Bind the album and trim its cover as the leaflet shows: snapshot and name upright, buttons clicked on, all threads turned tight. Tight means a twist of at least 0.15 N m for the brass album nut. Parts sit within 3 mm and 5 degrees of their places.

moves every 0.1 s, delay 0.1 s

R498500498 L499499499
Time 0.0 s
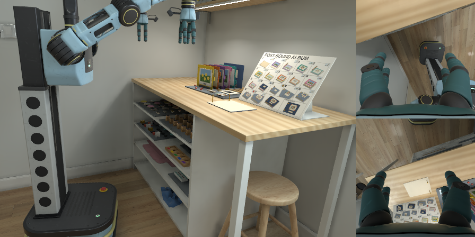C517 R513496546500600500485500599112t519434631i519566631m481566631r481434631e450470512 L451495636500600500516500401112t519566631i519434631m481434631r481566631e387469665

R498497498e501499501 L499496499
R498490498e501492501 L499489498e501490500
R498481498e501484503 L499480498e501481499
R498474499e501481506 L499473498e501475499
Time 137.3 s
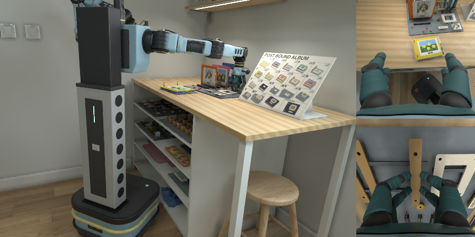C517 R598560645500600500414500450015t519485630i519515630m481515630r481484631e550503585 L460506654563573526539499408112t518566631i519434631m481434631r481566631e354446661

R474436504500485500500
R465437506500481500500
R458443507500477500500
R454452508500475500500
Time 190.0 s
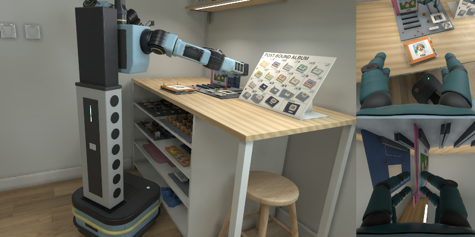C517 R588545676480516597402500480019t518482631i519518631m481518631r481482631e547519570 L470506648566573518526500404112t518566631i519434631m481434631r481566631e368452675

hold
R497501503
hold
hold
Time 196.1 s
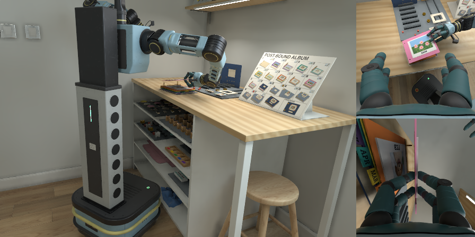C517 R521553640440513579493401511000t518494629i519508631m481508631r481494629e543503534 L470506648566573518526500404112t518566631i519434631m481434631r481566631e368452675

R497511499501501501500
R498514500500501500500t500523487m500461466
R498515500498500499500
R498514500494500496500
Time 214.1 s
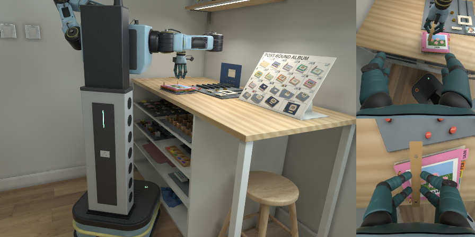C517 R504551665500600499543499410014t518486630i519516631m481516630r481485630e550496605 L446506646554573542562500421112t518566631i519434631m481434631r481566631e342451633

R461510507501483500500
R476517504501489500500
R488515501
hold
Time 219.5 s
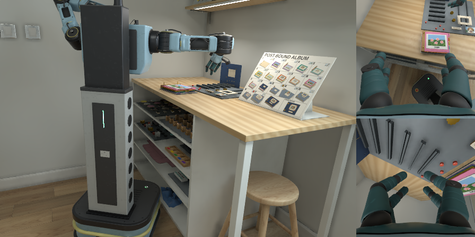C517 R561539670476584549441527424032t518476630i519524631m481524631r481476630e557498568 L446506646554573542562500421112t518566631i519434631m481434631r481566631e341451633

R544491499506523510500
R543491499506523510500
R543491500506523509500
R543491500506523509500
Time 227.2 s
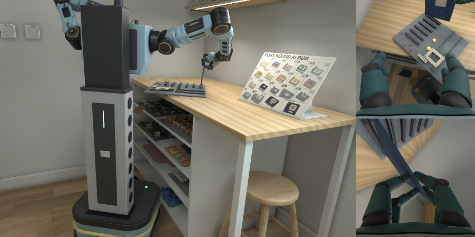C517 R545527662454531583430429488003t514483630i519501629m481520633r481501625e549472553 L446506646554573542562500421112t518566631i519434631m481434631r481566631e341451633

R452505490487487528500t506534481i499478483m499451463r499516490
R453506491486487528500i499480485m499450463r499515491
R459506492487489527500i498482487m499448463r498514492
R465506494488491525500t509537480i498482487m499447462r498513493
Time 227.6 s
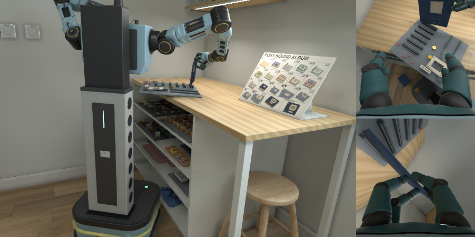C517 R532528660440530574443419487004t511480631i519500628m481525633r481502625e549471555 L446506646554573542562500421112t518566631i519434631m481434631r481566631e342451633

R475505496t509537479i498482486m498445462r498512494
R485504498492496518500i498481486m498445461r498512494
Ri497482487m498445461r497512494
Rt504535482i500477479m500445464r500525479
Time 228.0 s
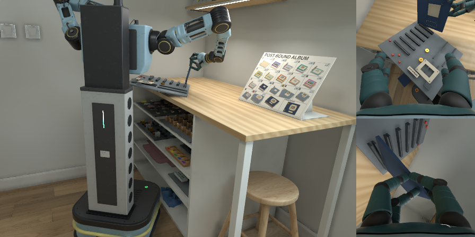C517 R526529659435529570451414489000t516482631i519497626m481526634r481501625e550471557 L446506646554573542562500421112t518566631i519434631m481434631r481566631e341451633

hold
R496502500496499511500
hold
hold
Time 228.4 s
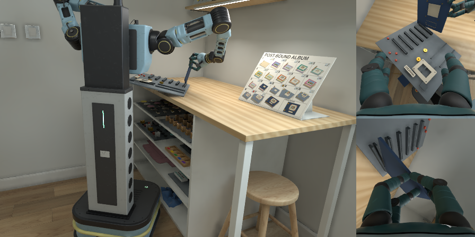C517 R526529658434528569452413490000t515482630i519497626m481527634r481502624e550472557 L446506646554573542562500421112t518566631i519434631m481434631r481566631e342451633

hold
B501500498
B501501496
Rr500523482 B501502495
B502502493
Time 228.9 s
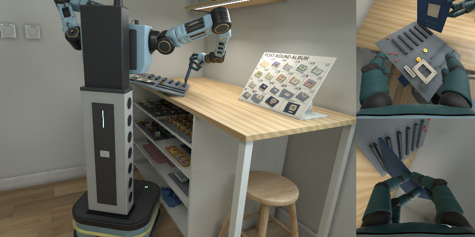C517 R526529658434528570453413490000t515482630i519497626m481527634r481503624e550472557 L446506647554573542561500421112t518566631i519434631m481434631r481566631e342451634

B502502491
B503503490
B503503488
B503503487
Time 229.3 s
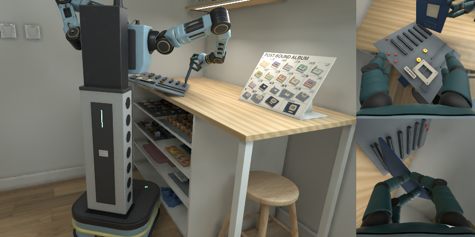C517 R528529657436527572453412492000t515482631i519497626m481526634r481503624e549473555 L448506648555573540559500419112t518566631i519434631m481434631r481566631e343451638

B503504486
B504504485
B504504484
B505504483
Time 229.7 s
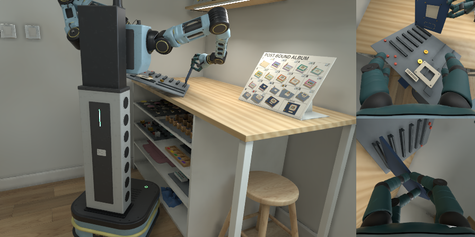C517 R530529654438527574455411494000t516483631i519497626m481524633r481502624e547473552 L449506648557573538555500417112t518566631i519434631m481434631r481566631e344451642

B505505483
B505505483
B504505483
B504505483
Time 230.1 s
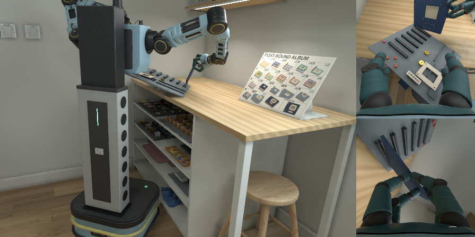C517 R533529651442527577455411497000t516483630i519497626m481522633r481502624e544473547 L452506650559573534550500414112t518566631i519434631m481434631r481566631e347451650

B505504483
B505504483
B504504484
B504504485
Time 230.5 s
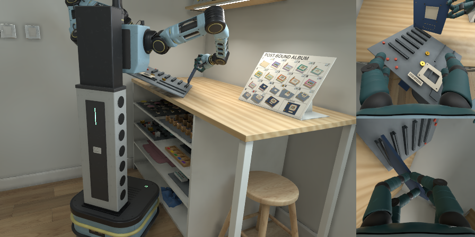C517 R535529648446527579455411500000t516483630i519497626m481521633r481502625e542473545 L455506650560573532546500411112t518566631i519434631m481434631r481566631e350451655

B504504486
B503504487
B503503488
B503503489
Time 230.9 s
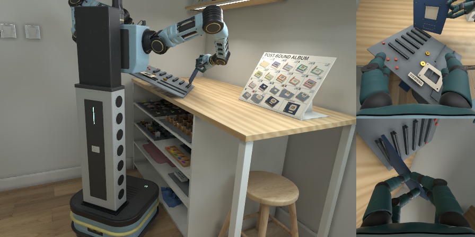C517 R537529645449527582455411502000t516484630i519497626m481521633r481502625e539473542 L457506651562573529543500410112t518566631i519434631m481434631r481566631e352451660

B503503491
B502502493
B501501494
B501501495
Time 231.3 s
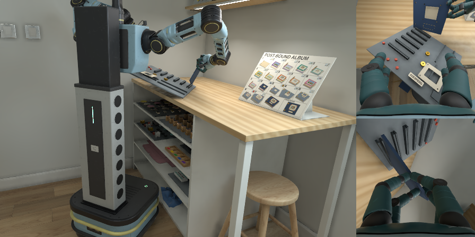C517 R538529644451527583456410503000t516484630i519497626m481521633r481502625e538473539 L458506652563573527540500408112t518566631i519434631m481434631r481566631e354451664

hold
hold
hold
B500501499
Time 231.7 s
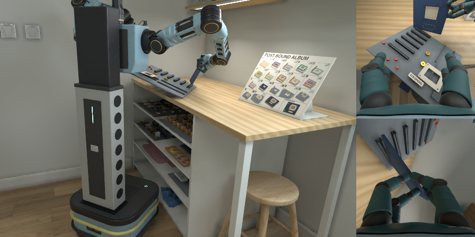C517 R538529643451527583456410503000t516484630i519497626m481521633r481502625e537473539 L458506651563573527540500408112t518566631i519434631m481434631r481566631e354451665

B501501497
B501501496
B501501496
B501501496
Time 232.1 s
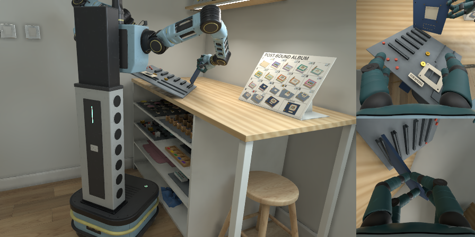C517 R539529643452527584456410504000t516484630i519497626m481521633r481502625e537473538 L459506652563573526539500408112t518566631i519434631m481434631r481566631e355451666

B501501495
B502502494
Ri500476477m500451466r500524480 B502502493
B502502493
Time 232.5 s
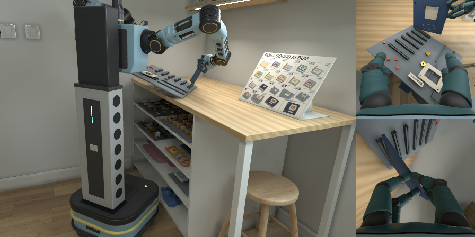C517 R539529642454527584456410504000t517484630i519497626m481520633r481502625e536473538 L460506652563573526537500407112t518566631i519434631m481434631r481566631e356451667

B502502493
B502502492
B502502492
B502502492
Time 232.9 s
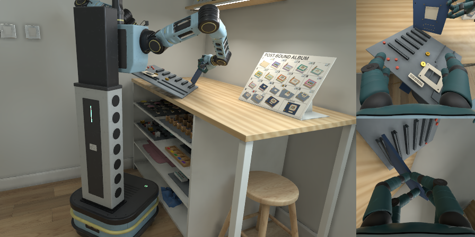C517 R540529640455527585456410505000t517484630i519497626m481520633r481502625e535473536 L461506652564573524535500406112t518566631i519434631m481434631r481566631e357451670

R499498499500500500500 B499499502
hold
hold
R500499499
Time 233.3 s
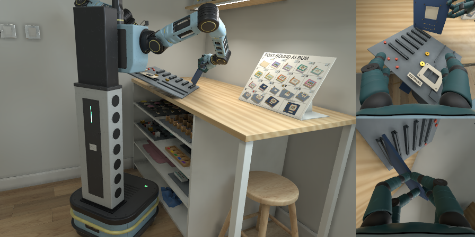C517 R540529640456529585453412506000t517484630i519497627m481521633r481502625e534472536 L461506651564573524535500406112t518566631i519434631m481434631r481566631e358451670

hold
hold
hold
hold
hold
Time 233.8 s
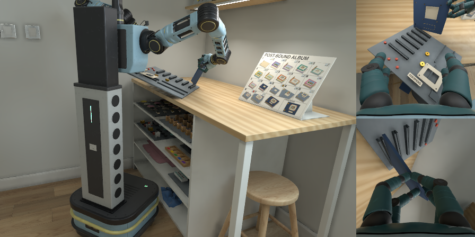C517 R540529640456529585453412506000t517484630i519497627m481520633r481502625e534471536 L461506652564573524535500406112t518566631i519434631m481434631r481566631e358451670

hold
R499498499500500500500
hold
hold
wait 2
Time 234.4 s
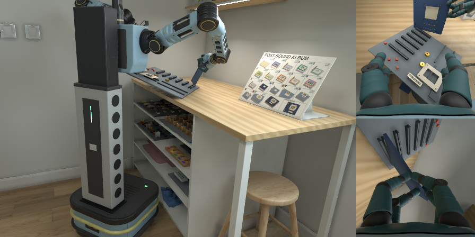C517 R540529640457531585450414507000t517485630i519498627m481520633r481502624e533471536 L461506652564573524535500406112t518566631i519434631m481434631r481566631e358451670

R500498498500500500500
hold
R499497499
hold
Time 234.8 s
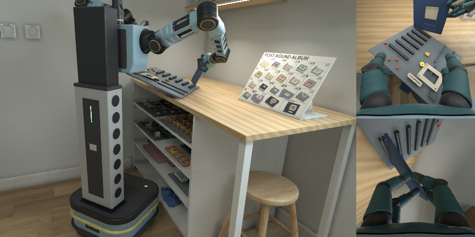C517 R540529640458533584448415507000t517486630i519498627m481520633r481502624e533470536 L461506652564573524535500406112t518566631i519434631m481434631r481566631e358451670

R499498499501500502500
R498498499501500502500
R497498500500500501500
R496498500500500501500
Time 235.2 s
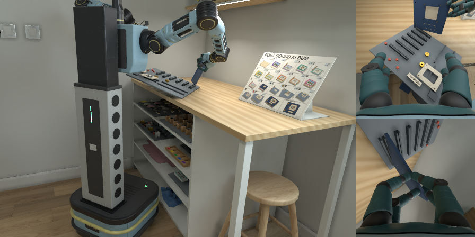C517 R539528640458534584446416507000t517486630i519498627m481520633r481502624e532469536 L461506652564573524535500406112t518566631i519434631m481434631r481566631e358451670

R496497500500501500500
R495497500500501500500
R494497500500500500500
R494497500500500499500
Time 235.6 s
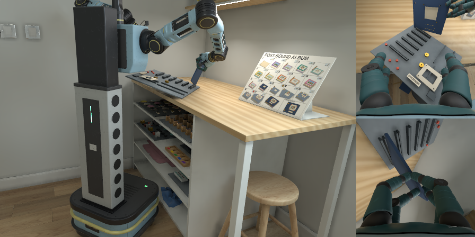C517 R538528640459536584444418508000t517486630i519498627m481520633r481502624e532468535 L461506652564573524535500406112t518566631i519434631m481434631r481566631e358451670

R493497501500500499500
R493497501500501499500
R492497501499501499500
R492497501499501498500
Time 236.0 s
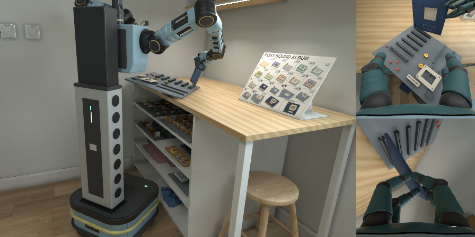C517 R535528641461539583440421509000t517486630i519498627m481520633r481502624e530466535 L461506652564573524535500406112t518566631i519434631m481434631r481566631e358451670

R492497501499500498500
R492497501500500498500
R491498501500500498500
R492498501500500498500
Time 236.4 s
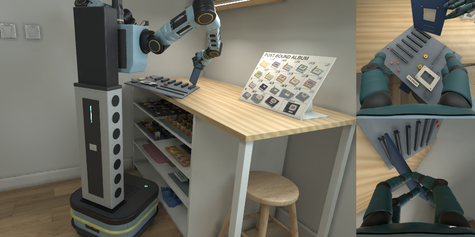C517 R533527642463544582435425511000t517486630i519498627m481520633r481502624e529464535 L461506652564573524535500406112t518566631i519434631m481434631r481566631e358451670

R491498501500500498500
R492498501499501499500
R492498501499501499500
R492498501500501499500
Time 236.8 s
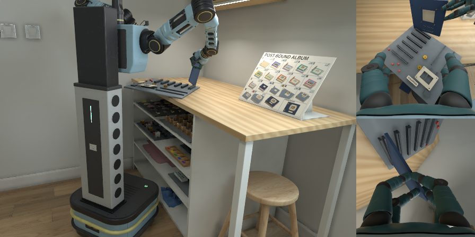C517 R530527643467548581430430513000t517486630i519498627m481520633r481502624e527461536 L461506652564573524535500406112t518566631i519434631m481434631r481566631e358451670

R492498501500500499500
R493498501500500499500
R493498500500500499500
R494498500500500500500
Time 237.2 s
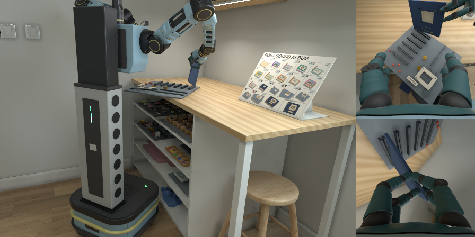C517 R527527644469551580426434514000t517486630i519498627m481520633r481502624e526459536 L461506652564573524535500406112t518566631i519434631m481434631r481566631e358451670

R494498500500501500500
R494498500
R494499500501500501500
R495499500501500501500
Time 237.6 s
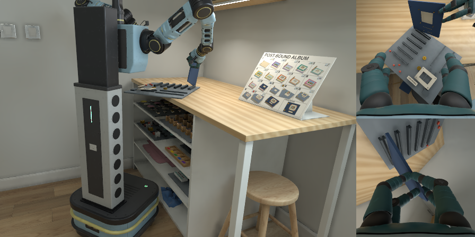C517 R526527644472553580424436515000t517487630i519499627m481519633r481502624e525458537 L461506652564573524535500406112t518566631i519434631m481434631r481566631e358451670

R495499500
hold
hold
hold
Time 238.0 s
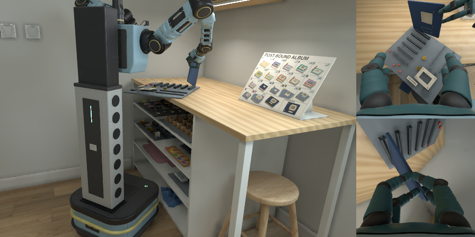C517 R526527644473553580423438515000t517487630i519499627m481519633r481502624e525458536 L461506652564573524535500406112t518566631i519434631m481434631r481566631e358451670

R496499500
R496500499501499502500
R495501498502499502500
R495502498503499502500
R494504497504500501500
R494505496504500501500
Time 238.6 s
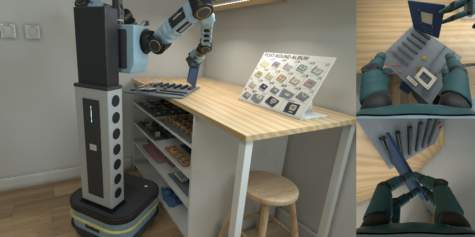C517 R525528644473552581423438514000t517487630i519499627m481519633r481502624e525459535 L461506652564573524535500406112t518566631i519434631m481434631r481566631e358451670

R493507496505500501500
R493508496505499500500
R493510495506499500500
R493511496506499500500
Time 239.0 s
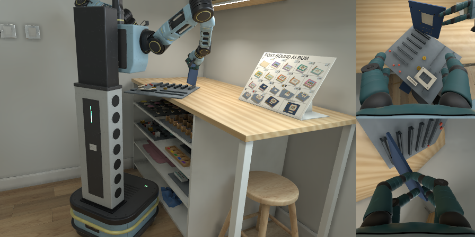C517 R524530642474550583421440511000t517487630i519499627m481519633r481502624e526464532 L461506651564573524535500406112t518566631i519434631m481434631r481566631e358452670

R493512496507500500500
R492512497507499500500
R492513497507499499500
R492513498506499499500
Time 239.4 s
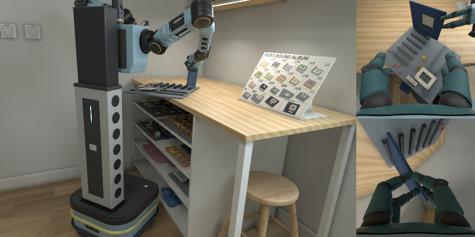C517 R524533640476545586419442508000t517487630i519499627m481519632r481502624e526469528 L461506651564573524535500406112t518566631i519434631m481434631r481566631e358452670

R493513499506499500500
R493514499506499500500
R493515500506499500500
R494515501505499500500
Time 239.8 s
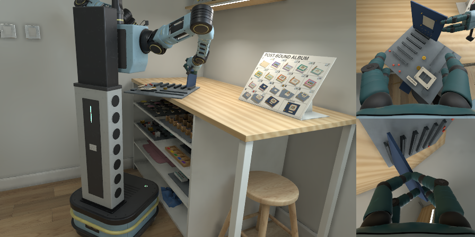C517 R522536637477539589416445503000t517488629i519499627m481519632r481502624e526477523 L461506651564573524535500406112t518566631i519434631m481434631r481566631e358452670

R494515503504499501500
R495515504504499501500
R496515505
R496514507502499502500
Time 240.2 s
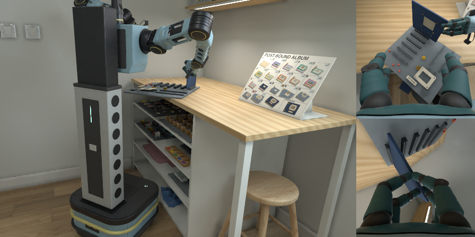C517 R521538635478534591415448499000t517489629i519500627m481518632r481502623e526483520 L461506650564573524535500406112t518566631i519434631m481434631r481566631e358452670

R497510506t501521487i500470474m500456468r500525481
R498503499
R498502496501500500500
hold
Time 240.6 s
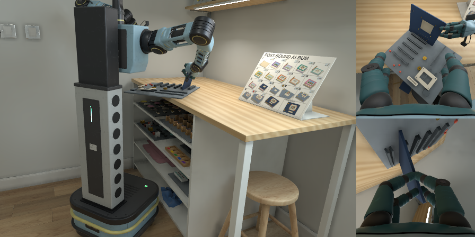C517 R521542638477533591416446498000t518494627i519503628m481514632r481500625e527486521 L461506652564573524535500407112t518566631i519434631m481434631r481566631e358452670

hold
hold
hold
hold
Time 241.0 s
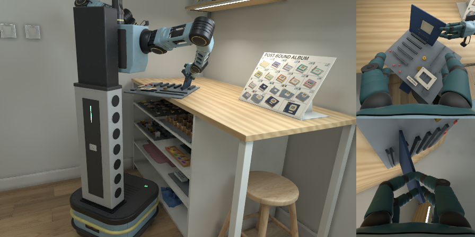C517 R521542637477533592416446498000t518494628i519503628m481514632r481500625e527486521 L461506652564573524535500406112t518566631i519434631m481434631r481566631e358451670

hold
L498499499
R498500500e501501500 L498497500e500497500
Re502500501 L498494500e500494500
Re503499501 L499491500e500491500
Re504498502 L499488499e501488500
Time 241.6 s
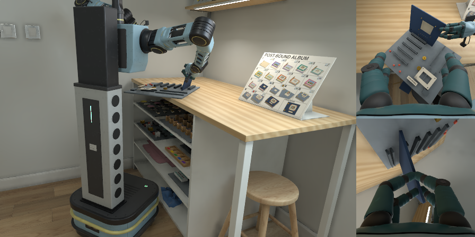C517 R520542637477533592416446498000t518494628i519503628m481514632r481500625e527486521 L461505652564573524535500406112t518566631i519434631m481434631r481566631e358450670

Re504497502 L499486499e501486500
R499500500e505496503 L498483499e500483500
Re506494504 L498481500e500481500
Re506493504 L498478500e500478500
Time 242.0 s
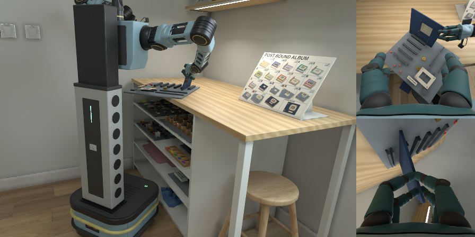C517 R520543637477533592416446498000t518494627i519503628m481514632r481500625e528485521 L461501652564573524535500406112t518566631i519434631m481434631r481566631e358447670

Re506492505 L499476500e500476500
Re506492505 L499474500e501474500
Re507490507 L499473500e501473500
Re507489507 L498472500e500472500
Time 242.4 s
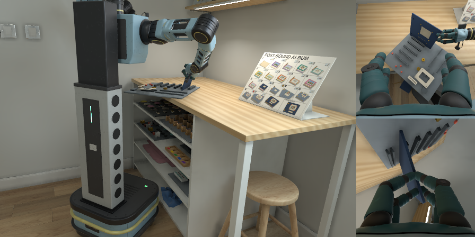C517 R521543637477532592416446498000t518494627i519503628m481514632r481500625e530483523 L461494652564573524535500406112t518566631i519434631m481434631r481566631e358439670

Re507488508 L498471499e500472500
Re507488509 L498470499e500472500
Re507487510 L499469499e500472500
Re508486511 L499469500e500472500
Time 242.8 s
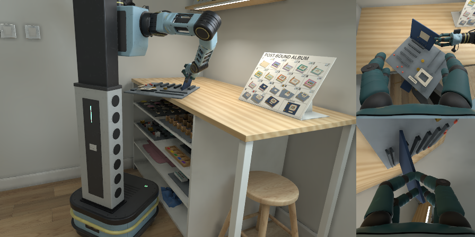C517 R521543637477532592416446498000t518494627i519503628m481514632r481500625e533479525 L461484652564573524535500406112t518566631i519434631m481434631r481566631e358430670

Re511482515 L499469500e500472500
Re515476521 L498470500e499472500
Re518472527 L498470500e500471500
Re520470533 L498471500e500470500
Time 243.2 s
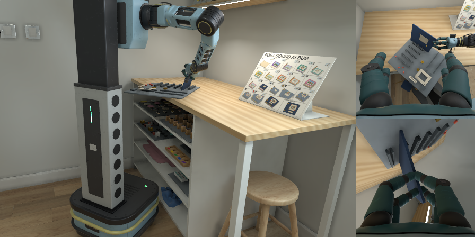C517 R520543637477532592416446498000t518494627i519503628m481514632r481500625e536474530 L461475652564573524535500406112t518566631i519434631m481434631r481566631e357421670

Re520470536 L498473499e501470500
Re518472537 L498475499e501471500
Re515476535 L498476499e501473500
Re512481531 L498478499e501476500
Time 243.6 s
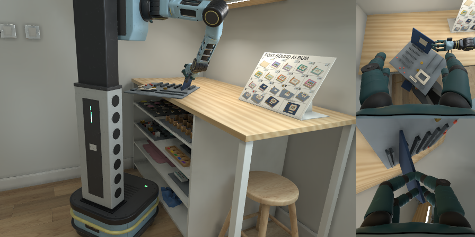C517 R521543637477532592416446498000t518494627i519503628m481514632r481500625e544463543 L461465652564573524535500406112t518566631i519434631m481434631r481566631e358410670

R498499500e508485526 L498480499e501479500
Re506488521 L498483499e500483500
Re504491517 L499486500e500486500
L499488500e500489500
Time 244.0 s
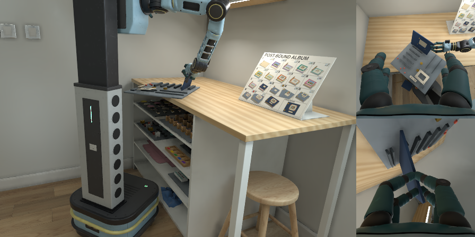C517 R521543637477532592416446498000t518494627i519503628m481514632r481500625e546458551 L461459652564573524535500406112t518566631i519434631m481434631r481566631e358404670

L499491500e500492500
Rt500516491i500475481m500463476r500520487 L498494499e500495500
Rt500509495i500483488m500471483r500513493
Rt500503498i500492494m500479490r500505499
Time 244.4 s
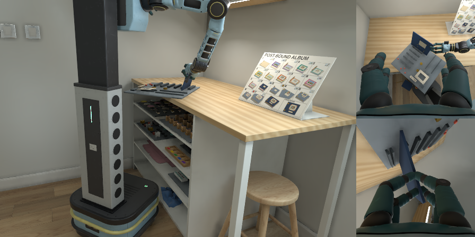C517 R521543637477533592416446498000t518494628i519503628m481514632r481500625e547457553 L461456652564573524535500406112t518566631i519434631m481434631r481566631e358402670

Rt500497501i500501499m500489495r500496503
Rt500494502i500506501m500493497r500493504
hold
Rt500501500i500498499m500489495r500502500
